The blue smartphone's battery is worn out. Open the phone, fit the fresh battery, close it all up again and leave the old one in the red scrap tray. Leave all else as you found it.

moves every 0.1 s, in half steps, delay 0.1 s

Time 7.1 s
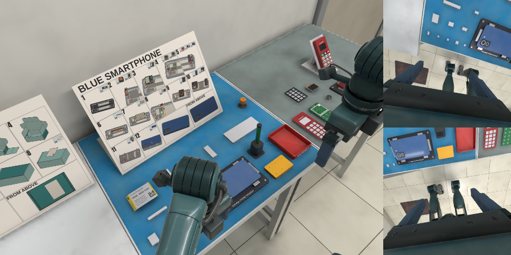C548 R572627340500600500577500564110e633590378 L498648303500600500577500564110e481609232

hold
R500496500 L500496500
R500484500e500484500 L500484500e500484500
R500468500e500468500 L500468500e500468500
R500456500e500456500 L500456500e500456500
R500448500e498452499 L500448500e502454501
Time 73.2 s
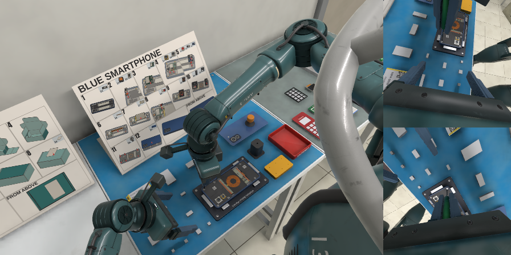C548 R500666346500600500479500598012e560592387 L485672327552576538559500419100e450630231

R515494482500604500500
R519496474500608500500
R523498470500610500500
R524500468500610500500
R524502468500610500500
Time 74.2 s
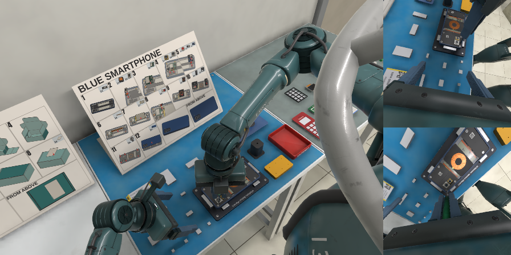C548 R509667335500600500600500491012e561596387 L485672327552576538559500419100e450630231

R500500500500610500500
R499500502500602500500
R499500502500564500500
R500500500500526500500
hold
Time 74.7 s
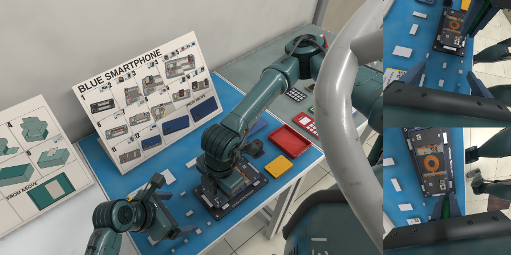C548 R509667335500600500564500424012e562601387 L485672327552576538559500419100e450630231

hold
hold
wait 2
R495502496500502500500
R492504494500504500500
R494508495
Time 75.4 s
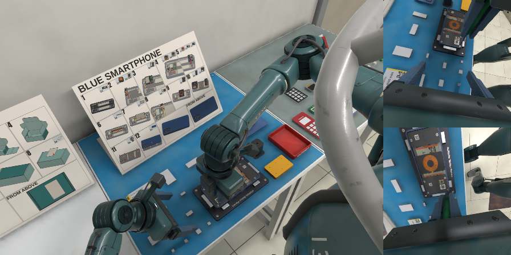C548 R509667334500600500563500422012e561601386 L485672327552576538559500419100e450630231

R498510499
R500508500
R500504500500508500500
R500504500500544500500
R500504500500584500500
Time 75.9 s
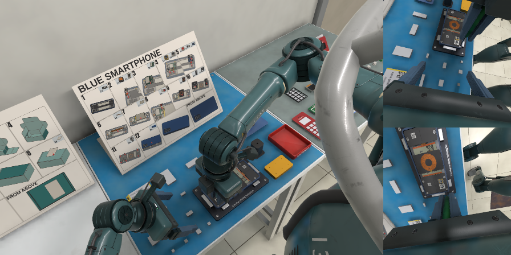C548 R508668334500600500552500415012e561603386 L485672327552576538559500419100e450630231

R500504503499604502500e507514498
R500504503499610502500
R502504501500610500500
R500504500500610500500
R500504500500610500500
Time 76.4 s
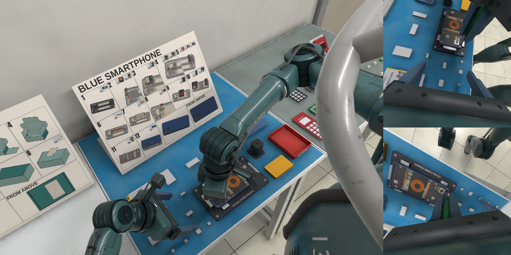C548 R508668334500600500459500409012e563607386 L485672327552576538559500419100e450630231

R500504500500610500500e504516498
R500504500500610500500
R500506500500610500500
R502506501499608502500
R503504500499606502500
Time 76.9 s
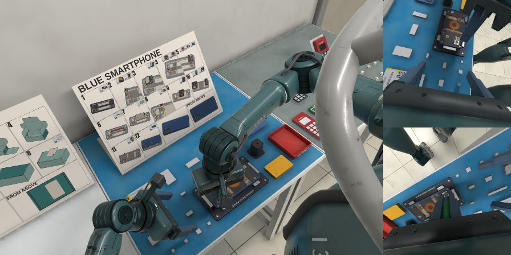C548 R508668334500600501403500475012e564611385 L485672327552576538559500419100e450630231

R501504498500592500500
R501504498500572500500
R500504500500542500500
hold
hold
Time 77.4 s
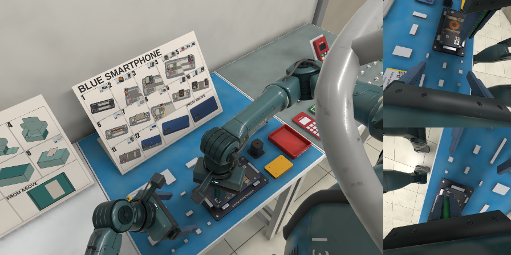C548 R509668334500600501407499536012e565615384 L485672327552576538559500419100e450630231

hold
R502506501
R502508501500492500500
R502508501500450500500e499486504
R502508501498406499500e495476506
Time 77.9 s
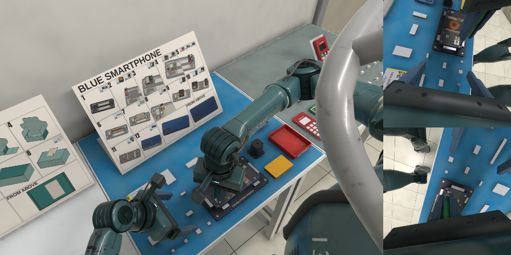C548 R509668334500600501405499532012e565615384 L485672327552576538559500419100e450630231

R500508500498382499500
R500508500501376498500
R500508500500376500500
R500508500500376500500
R500508500500376500500
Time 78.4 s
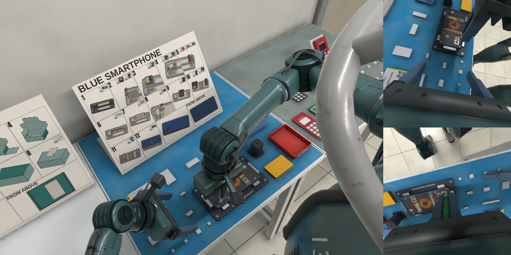C548 R508668334500600500425500433012e564609385 L485672327552576538559500419100e450630231

R500508500500376500500e490476502
R500506500500376500500
R501506498500376500500
R501506498500376500500
R501504498500376500500
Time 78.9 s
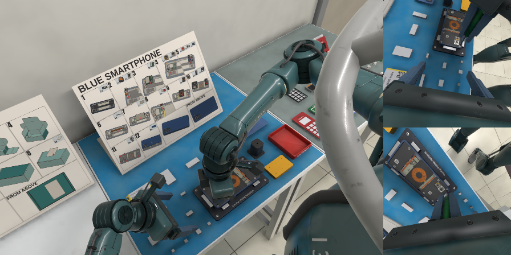C548 R508668334500600500526500403012e562604386 L485672327552576538559500419100e450630231

R501506498500376500500
R501506498500376500500e490476499
R503506497500376500500
R503504497500376500500
R504504498500376500500
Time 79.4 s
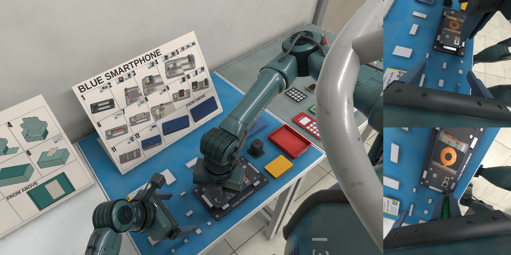C548 R509668334500600500600501490012e560597386 L485672327552576538559500419100e450630231

R503506500500374500500
R503506500500374500500
R503506500500376497500
R503504500500376497500
R503504500500376497500e493478499
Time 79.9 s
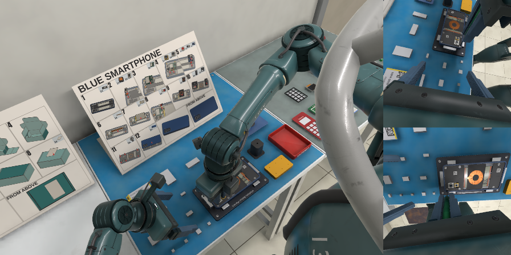C548 R509668334500600500553500585012e559594386 L485672327552576538559500419100e450630231

R502504501500376500500
R502506501500380500500
R502506501500394500500
R502506501501418498500
R502506501501452498500
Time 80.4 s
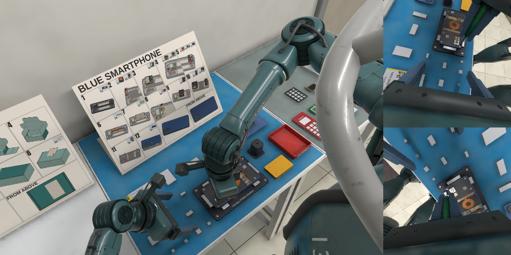C548 R509668334499600500466500594012e558590386 L485672327552576538559500419100e450630231

hold
hold
hold
R502496501
R503490500498506499500
R500490500500546500500
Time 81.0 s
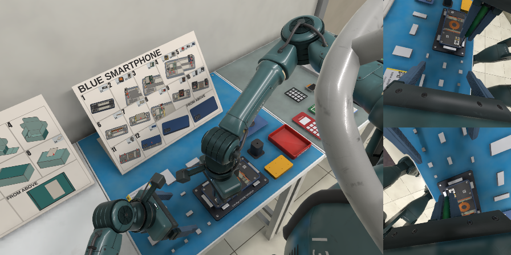C548 R509668334500600500454500589012e558589386 L485672327552576538559500419100e450630231

R498494499500590500500
R500500497500614500500e500508500
R501502498500618500500
R500500497500618500500
R498500499500618500500
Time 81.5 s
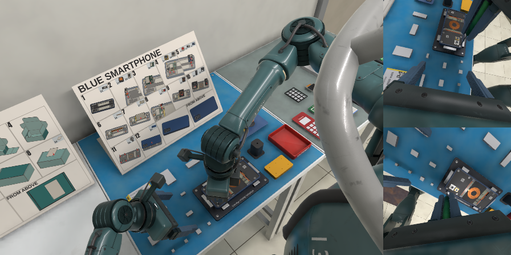C548 R509667334500600500537500593012e559592386 L485672327552576538559500419100e450630231

R498500499500618500500
R498500499499616502500
R498500499499618502500e503510500
R499500502500618500500
R497498500500618500500
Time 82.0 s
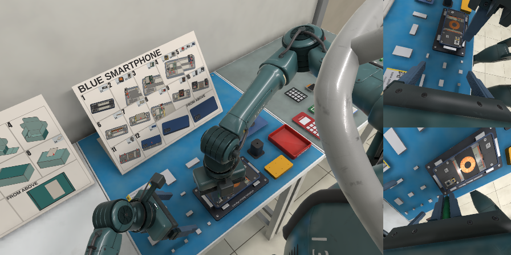C548 R509667334500600500599500512012e560595386 L485672327552576538559500419100e450630231

R499498502500618500500
R499500502500618500500
R499500502500618500500
R500502500500618500500e501510498
R500500500500618500500
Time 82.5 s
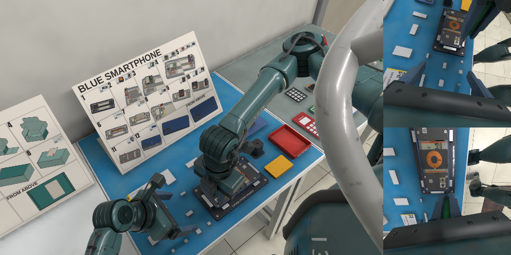C548 R508667334500600500566500425012e561599386 L485672327552576538559500419100e450630231

R499500502500618500500
R499500502500618500500
R499500502500618500500
R500500500500618500500
R502502501500618500500
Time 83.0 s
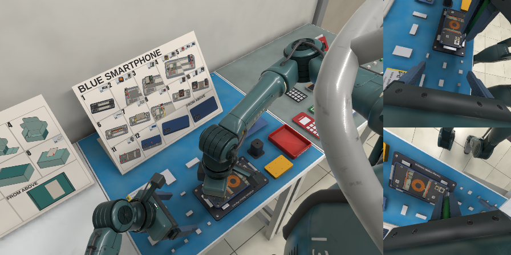C548 R508667334500600500467500406012e562603386 L485672327552576538559500419100e450630231

R502502501500618500500e505518497
R503500500500618500500
R503500500500618500500
R503502500500618500500e505518497
R502504501500610500500
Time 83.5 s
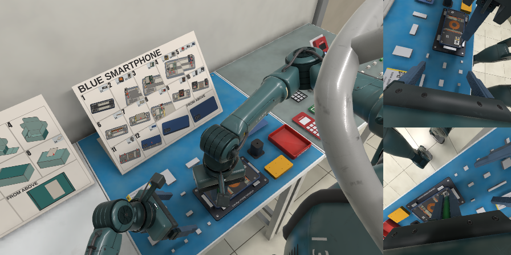C548 R508667334500600500401500485012e564609385 L485672327552576538559500419100e450630231

R500506500500570500500
R502510501500528500500
R500508500
R500504500500492500500
R500504500501454498500
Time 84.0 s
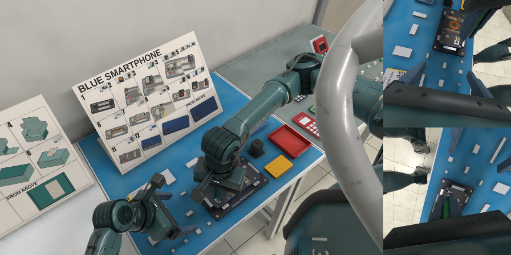C548 R509668334499600500407499537012e565612385 L485672327552576538559500419100e450630231

R499504502501412498500
R499504502500388500500
R500504500500384500500e493476505
R500504500500382500500
R500504500501382498500
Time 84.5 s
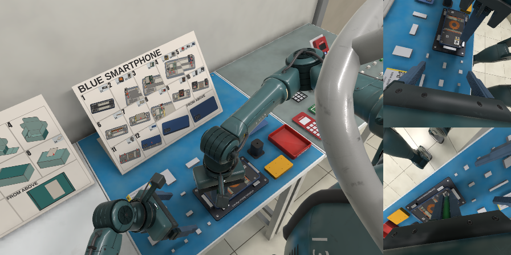C548 R508668334499600500406499466012e564608386 L485672327552576538559500419100e450630231

R500504500501384498500
R500504500500382500500
R500504500500382500500e493476502
R500504500500382500500
R501504498501382498500
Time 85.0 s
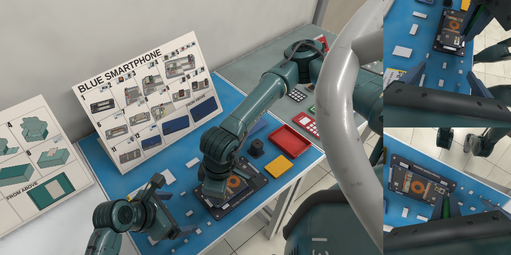C548 R508668334499600500493500400012e561601386 L485672327552576538559500419100e450630231

R501504498501384498500
R501504498500382500500
R501504498500382500500
R503504497500384500500
R503504497501384498500e490478499
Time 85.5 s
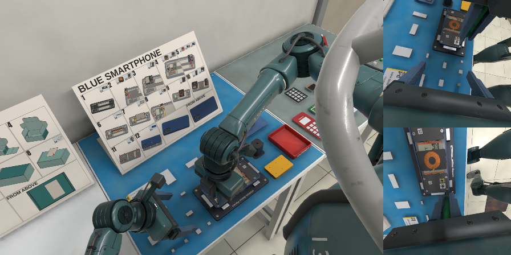C548 R508668334499600500577501436012e560599386 L485672327552576538559500419100e450630231

R501504498501382498500
R503504500498382499500
R503504500498382499500
R503504500500382500500
R503504500501382498500
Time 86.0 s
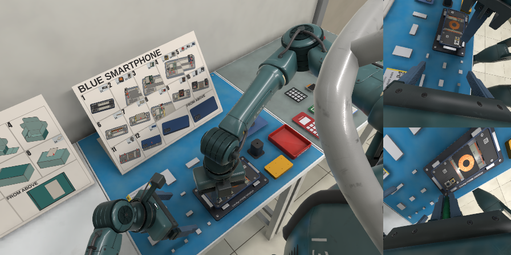C548 R509668334499600500594501534012e559594386 L485672327552576538559500419100e450630231

R503504500501382498500e494484498
R502506501500382497500 Le499496502
R502506501498384499500e493486496
R502504501500384500500
R502504501500386500500
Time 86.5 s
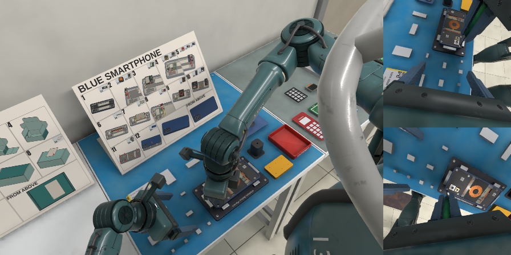C548 R509668334500600500518500598012e558590386 L485672327552576537558500419100e450630231

R500504500501402498500
R500504500501424498500
R502504501500456500500
R502504501
R502504501500496500500
